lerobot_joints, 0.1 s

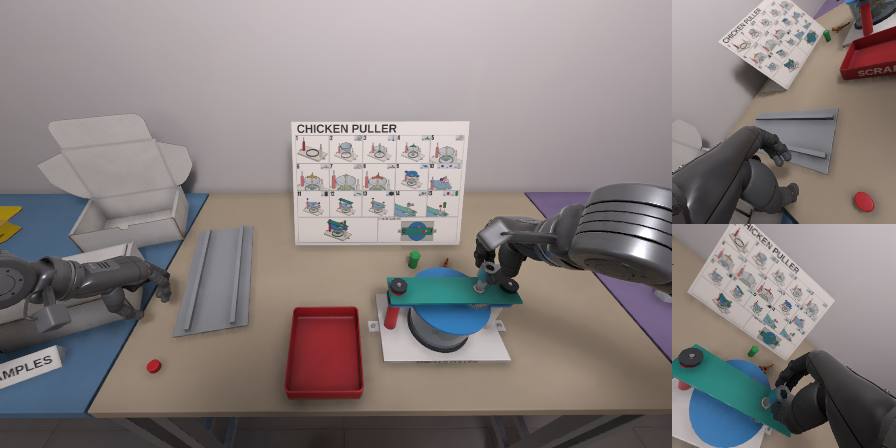R joints 80 63 -66 135 -121 87 -115, 404 -217 182, 5 -1 -100, 100 4 5, 18, tips 15 30 124, 24 64 125, 6 63 125, -10 42 56, -22 42 51. L joints 76 98 -89 120 93 -38 -12, 360 386 74, 4 -2 -100, -86 50 -5, 31, tips 15 -24 124, 23 -70 125, 6 -70 125, -10 -40 66, -22 -39 60. Torso joints 326. Base. Camera 84 8 546, 75 6 -66, 8 -100 0
{"right_j1.pos": 79.5, "right_j2.pos": 63.5, "right_j3.pos": -66.3, "right_j4.pos": 135.1, "right_j5.pos": -121.2, "right_j6.pos": 87.3, "right_j7.pos": -114.6, "right_grip.pos": 19, "right_thumb_x.pos": 15.1, "right_thumb_y.pos": 30.1, "right_thumb_z.pos": 124.0, "right_index_x.pos": 23.6, "right_index_y.pos": 63.6, "right_index_z.pos": 125.2, "right_middle_x.pos": 6.5, "right_middle_y.pos": 63.3, "right_middle_z.pos": 125.3, "right_ring_x.pos": -10.3, "right_ring_y.pos": 41.9, "right_ring_z.pos": 56.3, "right_little_x.pos": -21.8, "right_little_y.pos": 41.6, "right_little_z.pos": 51.2, "left_j1.pos": 76.0, "left_j2.pos": 98.2, "left_j3.pos": -88.8, "left_j4.pos": 120.2, "left_j5.pos": 92.6, "left_j6.pos": -37.7, "left_j7.pos": -12.0, "left_grip.pos": 33, "left_thumb_x.pos": 15.2, "left_thumb_y.pos": -23.5, "left_thumb_z.pos": 124.3, "left_index_x.pos": 23.4, "left_index_y.pos": -69.7, "left_index_z.pos": 125.2, "left_middle_x.pos": 6.0, "left_middle_y.pos": -70.0, "left_middle_z.pos": 124.9, "left_ring_x.pos": -9.8, "left_ring_y.pos": -40.1, "left_ring_z.pos": 65.9, "left_little_x.pos": -21.7, "left_little_y.pos": -38.9, "left_little_z.pos": 59.9, "t1.pos": 325.9, "forward.pos": 0.0, "left.pos": 0.0, "turn_left.pos": 0.0}

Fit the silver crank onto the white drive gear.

{"right_j1.pos": 79.0, "right_j2.pos": 63.6, "right_j3.pos": -66.5, "right_j4.pos": 135.2, "right_j5.pos": -121.8, "right_j6.pos": 86.9, "right_j7.pos": -114.5, "right_grip.pos": 4, "right_thumb_x.pos": 17.1, "right_thumb_y.pos": 49.2, "right_thumb_z.pos": 117.8, "right_index_x.pos": 21.9, "right_index_y.pos": 53.1, "right_index_z.pos": 122.0, "right_middle_x.pos": 6.0, "right_middle_y.pos": 52.6, "right_middle_z.pos": 121.1, "right_ring_x.pos": -10.5, "right_ring_y.pos": 42.1, "right_ring_z.pos": 56.0, "right_little_x.pos": -21.1, "right_little_y.pos": 40.7, "right_little_z.pos": 51.8, "left_j1.pos": 76.0, "left_j2.pos": 98.2, "left_j3.pos": -88.8, "left_j4.pos": 120.2, "left_j5.pos": 92.6, "left_j6.pos": -37.7, "left_j7.pos": -12.0, "left_grip.pos": 32, "left_thumb_x.pos": 15.0, "left_thumb_y.pos": -23.5, "left_thumb_z.pos": 124.3, "left_index_x.pos": 23.4, "left_index_y.pos": -69.8, "left_index_z.pos": 125.3, "left_middle_x.pos": 6.0, "left_middle_y.pos": -70.1, "left_middle_z.pos": 124.9, "left_ring_x.pos": -9.9, "left_ring_y.pos": -40.2, "left_ring_z.pos": 66.0, "left_little_x.pos": -21.5, "left_little_y.pos": -38.9, "left_little_z.pos": 59.9, "t1.pos": 325.9, "forward.pos": 0.0, "left.pos": 0.0, "turn_left.pos": 0.0}
